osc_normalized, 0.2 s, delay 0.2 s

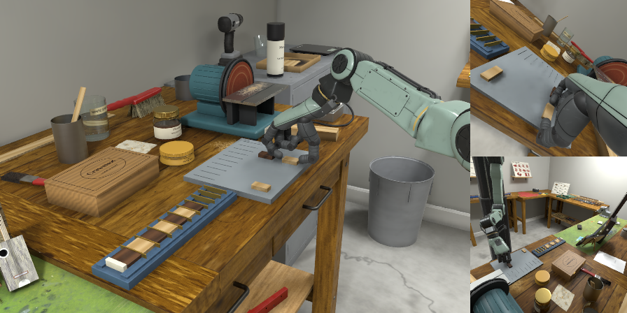R 590 -215 15, -1 0 -100, 100 6 -1, 24, tips 23 26 129, 23 86 130, 8 52 90, -13 48 80. Base. Camera 151 649 463, 52 -75 -41, -83 -56 -2

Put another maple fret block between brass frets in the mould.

[0.000, 0.000, 0.000, 0.000, 0.000, 0.000, 0.81, -0.003, 0.039, 0.000, 0.003, -0.027, 0.000, 0.000, 0.000, 0.000, 0.000, 0.000, 0.000, 0.000, 0.000, 0.000]
